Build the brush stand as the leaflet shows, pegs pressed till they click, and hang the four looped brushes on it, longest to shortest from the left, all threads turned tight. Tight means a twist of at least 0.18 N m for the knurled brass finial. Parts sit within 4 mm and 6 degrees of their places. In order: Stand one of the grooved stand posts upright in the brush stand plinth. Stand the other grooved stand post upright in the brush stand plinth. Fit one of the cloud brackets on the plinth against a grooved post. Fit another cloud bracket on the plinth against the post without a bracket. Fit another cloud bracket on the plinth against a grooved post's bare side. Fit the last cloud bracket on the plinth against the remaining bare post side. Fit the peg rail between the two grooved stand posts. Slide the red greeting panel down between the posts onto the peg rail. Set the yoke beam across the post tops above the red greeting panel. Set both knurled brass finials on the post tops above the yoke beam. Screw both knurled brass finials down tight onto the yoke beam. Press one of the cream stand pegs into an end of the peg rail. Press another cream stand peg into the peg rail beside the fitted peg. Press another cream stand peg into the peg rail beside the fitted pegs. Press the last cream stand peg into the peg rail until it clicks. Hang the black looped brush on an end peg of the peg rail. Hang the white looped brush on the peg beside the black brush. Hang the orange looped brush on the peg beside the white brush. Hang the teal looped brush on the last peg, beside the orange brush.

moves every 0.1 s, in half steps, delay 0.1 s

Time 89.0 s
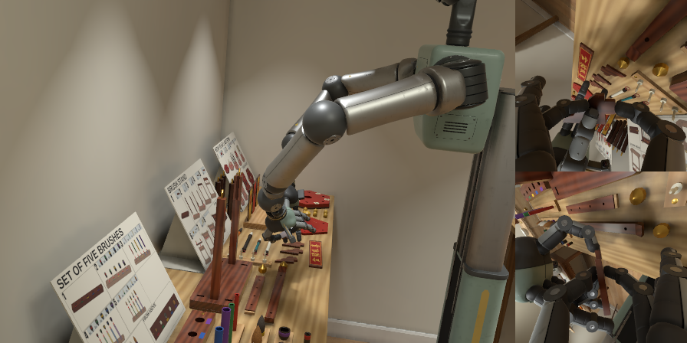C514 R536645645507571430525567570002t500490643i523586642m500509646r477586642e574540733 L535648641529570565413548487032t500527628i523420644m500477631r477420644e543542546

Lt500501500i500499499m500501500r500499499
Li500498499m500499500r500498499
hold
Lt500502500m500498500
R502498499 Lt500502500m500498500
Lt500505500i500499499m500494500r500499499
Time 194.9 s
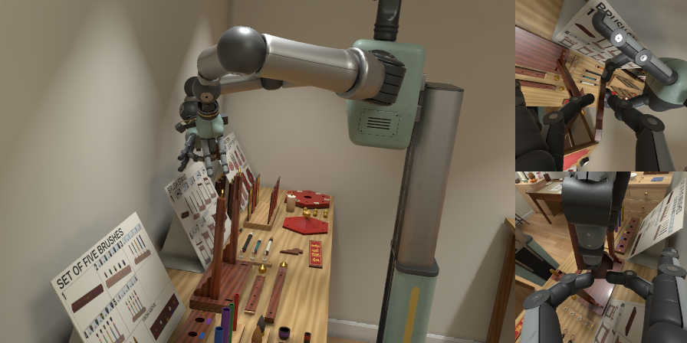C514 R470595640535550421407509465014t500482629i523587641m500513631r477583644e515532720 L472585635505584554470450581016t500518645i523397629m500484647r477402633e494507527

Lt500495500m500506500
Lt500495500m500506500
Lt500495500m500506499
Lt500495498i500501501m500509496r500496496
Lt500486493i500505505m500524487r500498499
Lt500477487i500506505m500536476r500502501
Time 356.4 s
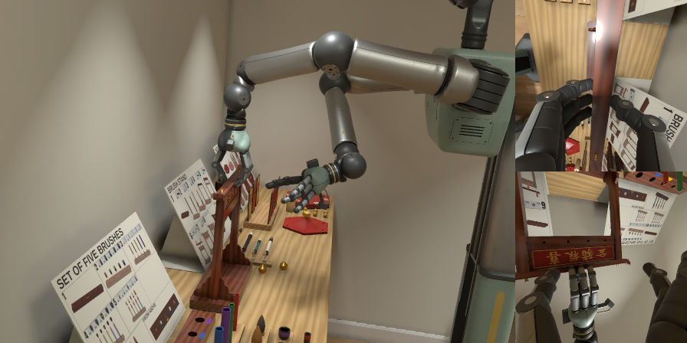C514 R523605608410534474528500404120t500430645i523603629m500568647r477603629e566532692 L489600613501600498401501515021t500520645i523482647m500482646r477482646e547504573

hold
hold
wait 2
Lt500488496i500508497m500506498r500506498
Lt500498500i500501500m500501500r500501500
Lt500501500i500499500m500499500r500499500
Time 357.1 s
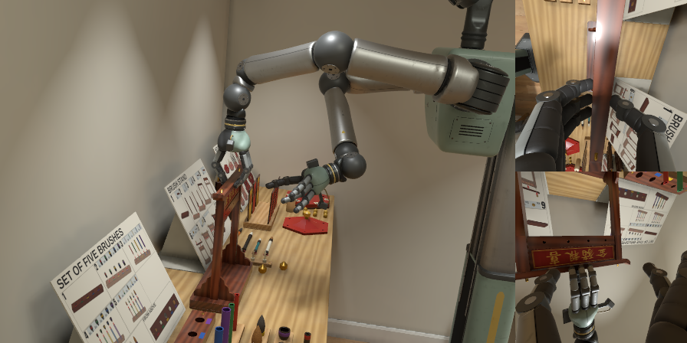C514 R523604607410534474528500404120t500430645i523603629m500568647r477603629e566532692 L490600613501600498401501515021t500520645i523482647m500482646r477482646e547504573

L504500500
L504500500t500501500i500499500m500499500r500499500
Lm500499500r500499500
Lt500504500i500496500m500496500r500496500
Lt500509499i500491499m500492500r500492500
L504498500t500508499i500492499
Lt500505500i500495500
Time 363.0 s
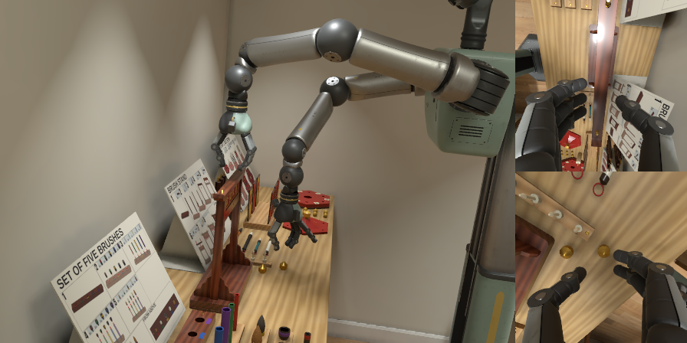C514 R535663652500600499586500551038t500470645i523526646m500525646r477602630e568539696 L490587613501600498401501515040t500530645i523472647m500472646r477472646e549497572

R502506499
hold
hold
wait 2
R501496502
hold
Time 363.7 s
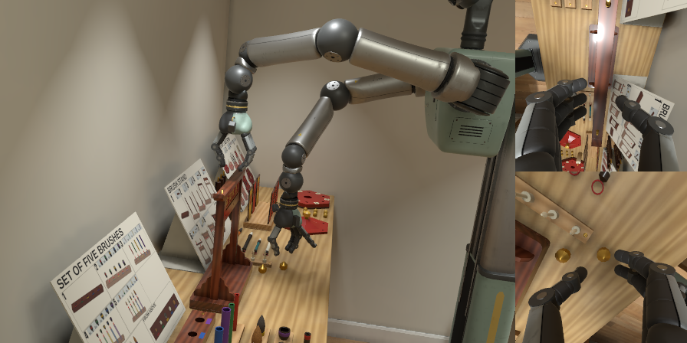C514 R535666652500600500586500552038t500471645i523527646m500527646r477602630e569542695 L490587613501600498401501515040t500530645i523472647m500472646r477472646e549497572

hold
R503498501
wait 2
R508512499
R515528499e512532498
R515536499e515544494
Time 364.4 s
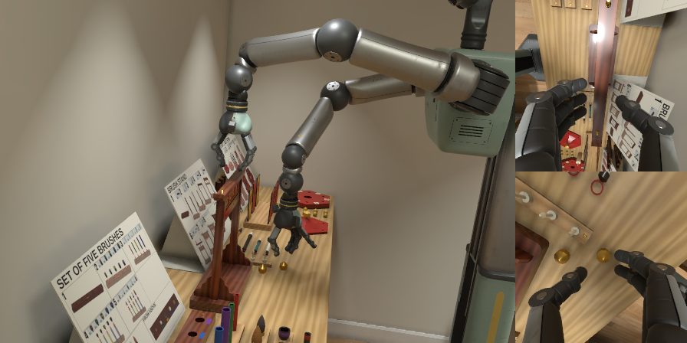C514 R535668652500600500586500552038t500471645i523527646m500527646r477602630e569542695 L490587613501600498401501515040t500530645i523472647m500472646r477472646e549497572

R508536499e515540490
R504538499e516540485
R502534499e516542485
R502520499e512524491
hold
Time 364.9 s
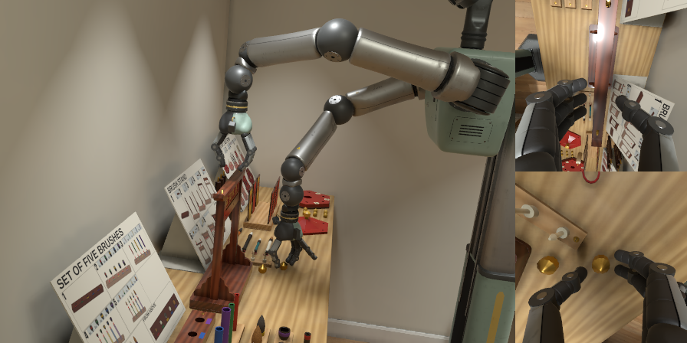C514 R537677651500600500586500552038t500471645i523527646m500527646r477602630e573553693 L490587613501600498401501515040t500530645i523472647m500472646r477472646e549497572

hold
hold
R503498501
R503502501
R503506501
R502508499
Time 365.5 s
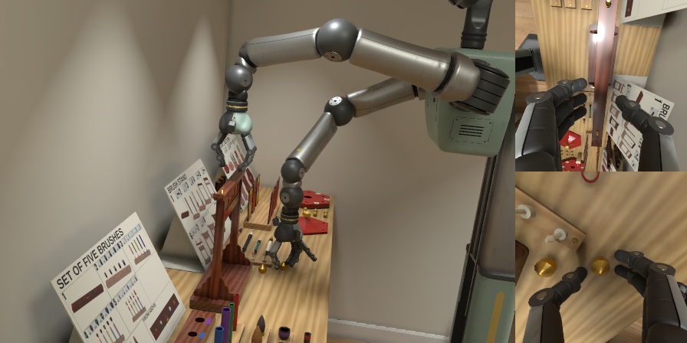C514 R537678652500600500586500552038t500471645i523527646m500527646r477602630e573554693 L490587613501600498401501515040t500530645i523472647m500472646r477472646e549497572

R502506499
R503506501
R504508500
R503498501
hold
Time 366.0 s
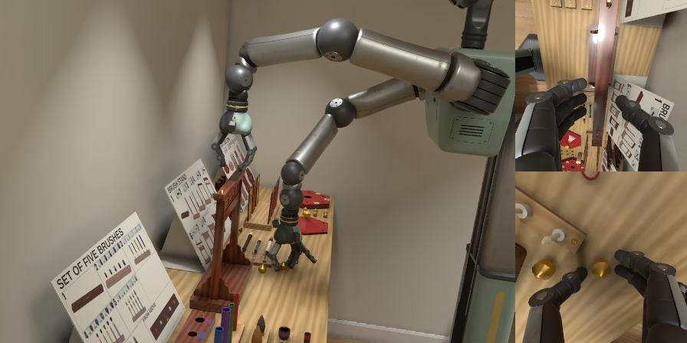C514 R536680651500600500586500552038t500471645i523527646m500527646r477602630e574555691 L490587613501600498401501515040t500530645i523472647m500472646r477472646e549497572

hold
hold
hold
hold
R504500500t500502500i500498500m500498500
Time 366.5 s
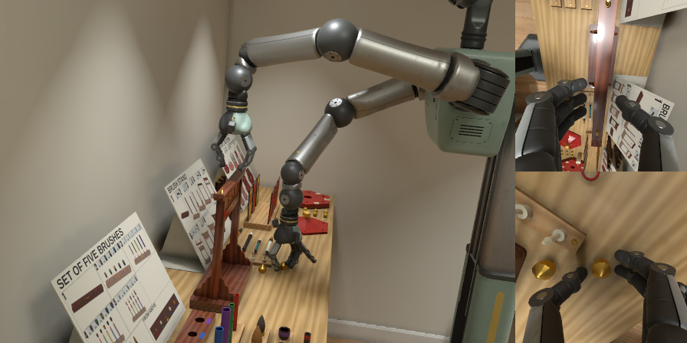C514 R536679652500600500586500552038t500471645i523527646m500527646r477602630e574555692 L490587613501600498401501515040t500530645i523472647m500472646r477472646e549497572

Rt500505500i500496500m500496500
Rm500496500
Ri500496500m500496500
Rt500505500i500496500m500496500
Ri500496500m500496500
Rt500505500i500496500m500496500
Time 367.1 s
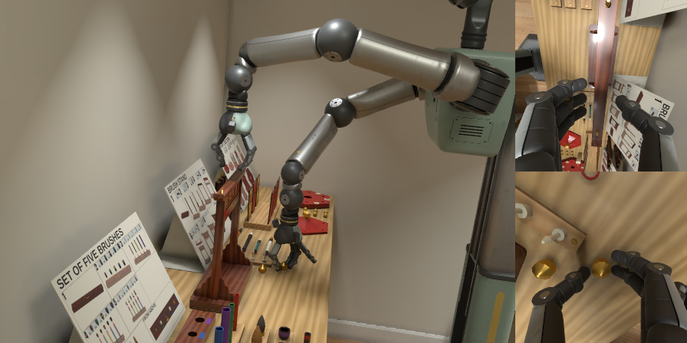C514 R536680651500600500586500552028t500476645i523522646m500521646r477602630e574555692 L490587613501600498401501515040t500530645i523472647m500472646r477472646e549497572

Rt500505500i500496500m500496500
Rt500505500i500496500m500496500
Rt500505500i500496500m500495500r500501499
Rt500505500i500496500m500501500
Rt500499500i500496500m500501500
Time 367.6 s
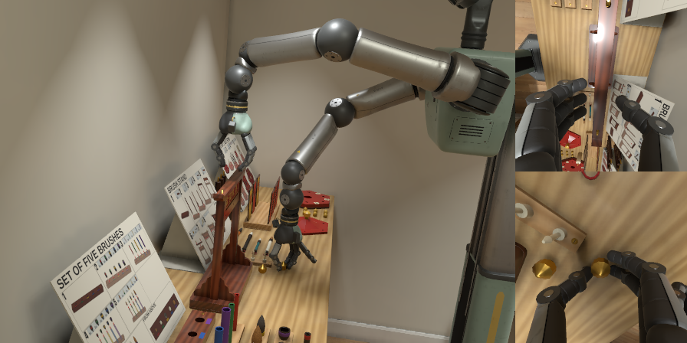C514 R536679651500600500586500552020t500480645i523517646m500518647r477602630e574555692 L490587613501600498401501515040t500530645i523472647m500472646r477472646e549497572

Rt500499500i500496501
R505500502i500496501 L507498502500502500500t500499500i500501500m500501501r500501501
R503488503i500495500 L530498512500508500500t500497499m500501500
R503470503500502500500i500494500 L556498524500518500500t500493499i500503500m500502500r500502500
R502450506501504502500i500494500 L584498537501526502500t500499500i500501500m500501500r500501500
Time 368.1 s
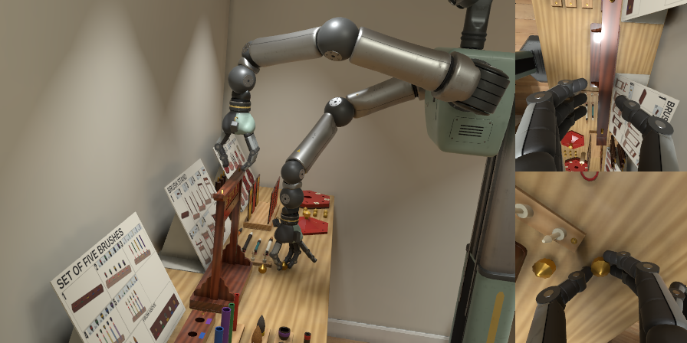C514 R537678652500600500586500552022t500479645i523511647m500519647r477601630e574555692 L493587615501600498402502520039t500529645i523472647m500472647r477472647e549496571

R507436512499508503500t500503499i500498499m500498499r500501499 L605500546503534501500
R514428542497524503500t500508497i500496497m500494498r500499501 L612514547502536499500
R522422571498540505500t500502500i500498500m500498500r500501499 L608534547499534498500
R524424585498546507500t500504501i500497501m500496501 L594558544499530498500
R523424590497548508500t500502501i500498501m500497501r500502498 L581580540502528499500t500501500
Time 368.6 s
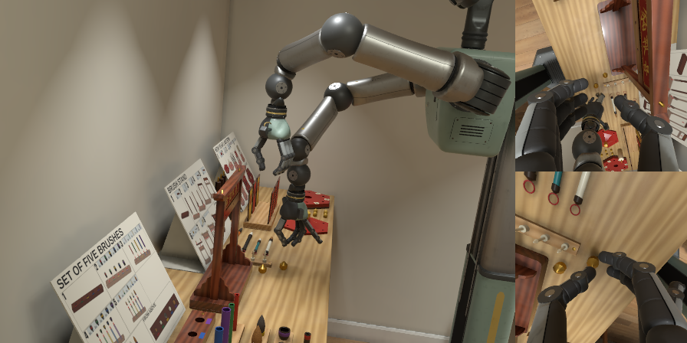C514 R540660662496600499595504531015t500483644i523506646m500516646r477601631e574545710 L520593626500600498412501548037t500528645i523474647m500473647r477473647e549494565

R524426587496548506500t500504500m500496500 L567592530502522499500e490548525
R526424584496548506500t500505500m500494500 L562600523502520499500e492552535
R525422583498550507500t500505500m500495500 L562602522502520499500e493562539
R527424584498550507500t500505500m500495500 L560602524503520501500
R526424584498548507500t500505500m500494500 L559602525501520502500
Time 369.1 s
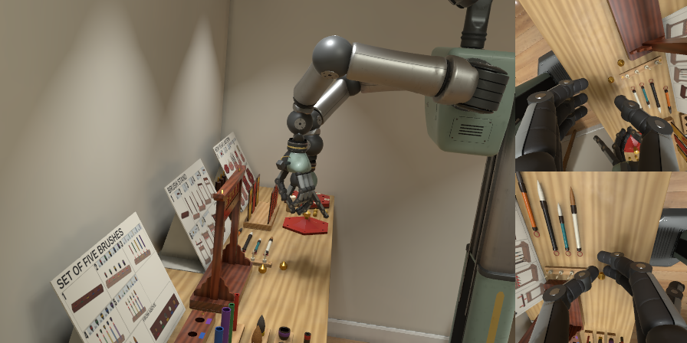C514 R545640686488599500598512486004t500488645i523504647m500510647r477600631e587533739 L537619635501600499424501565038t500529645i523474647m500473647r477473647e547507572

R524430581498546507500t500505500m500495500 L558598523501518502500
R519438568498540505500t500503499i500498499m500498499r500502498 L550582520502516499500
R517454549497530503500t500508497i500494498m500494497r500499500e542472533 L537562512502512499500
R508474522499516503500m500493497r500495504 L519532504
R503490503t500503499i500499500m500497499r500494505 L507510497501502502500
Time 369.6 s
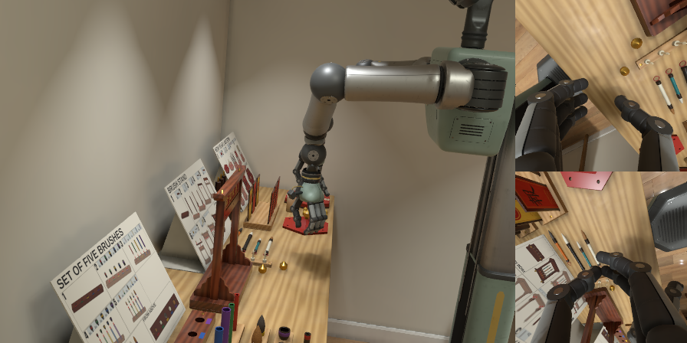C514 R550624704482598502586516452000t500493645i523501645m500507647r477598633e604524755 L550641641500600499434501575038t500529645i523474647m500473647r477473647e548523581

R501498497r500498502
Rr500501499
hold
Rr500502498
Rt500502499 L502496499
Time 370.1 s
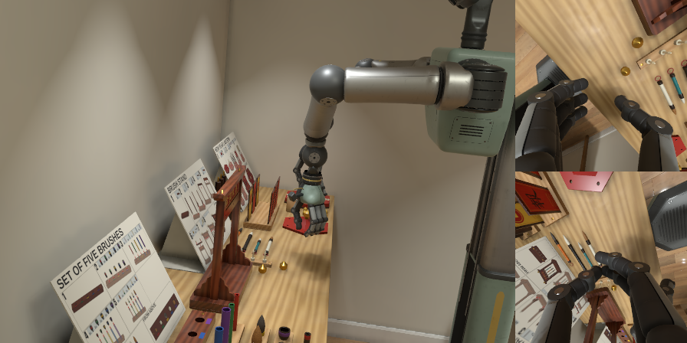C514 R550624704483598502586516452000t500493645i523501646m500507647r477592638e605523756 L550641640500600500435500576038t500529645i523474647m500473647r477473647e548524582

R503498497r500504497
hold
Rt500502499
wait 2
Lt500503501i500497501m500497501r500496501
Lt500513504i500486503m500486503r500483502
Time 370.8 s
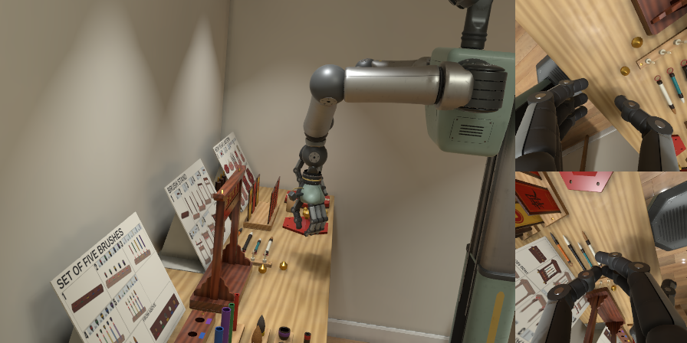C514 R550624704483598502586516452000t500493645i523501646m500507647r477594637e605523756 L550641640500600500435500576038t500529645i523474647m500473647r477473647e548524582

Lt500527504i500469503m500475503r500457501
Lt500539501i500464501m500461500r500433485
Lt500535498i500466497m500464497r500442481
Li500478496r500465482
Lt500513496r500485489
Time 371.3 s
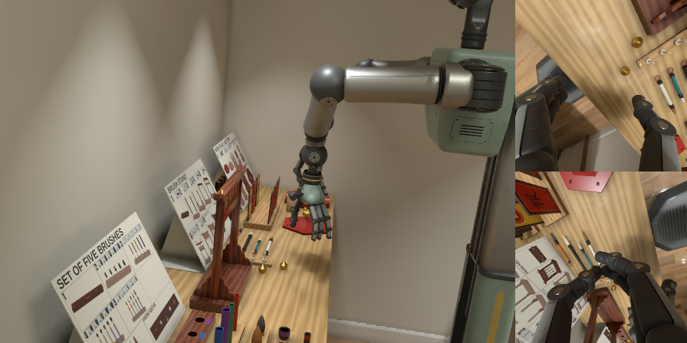C514 R550624704483598502586516452000t500493645i523501646m500507647r477594636e605523756 L550641640500600500435500576107t500561649i523438649m500437649r477413640e548524582

Lt500509497r500494495
Lt500506498
Lt500503499 B503500500
B512500500
L499500498 B523501500
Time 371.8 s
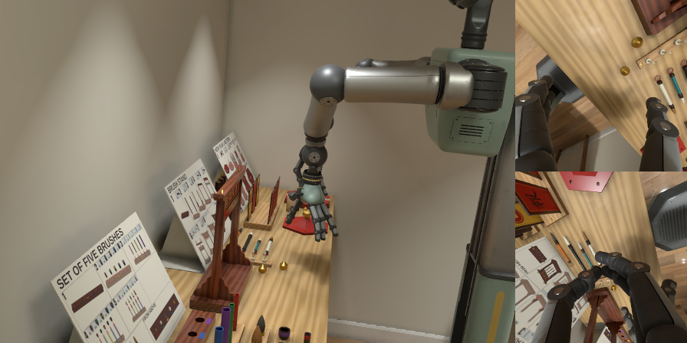C514 R550624704482598502586516452000t500493645i523501646m500507647r477594636e605523756 L549641640500600500435500576126t500576645i523426647m500426647r477398629e547524582

R495502498 B534501500
B540501500
B542501501
B539502501
B533501500
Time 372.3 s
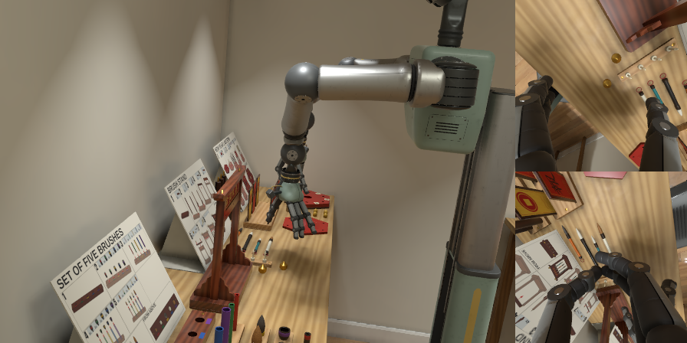C514 R532625707483599502586516452000t500493645i523501646m500507647r477594636e587523758 L531642643500600499434500576126t500575645i523426647m500426647r477398629e530524584

B522500500
B510500500
hold
hold
hold
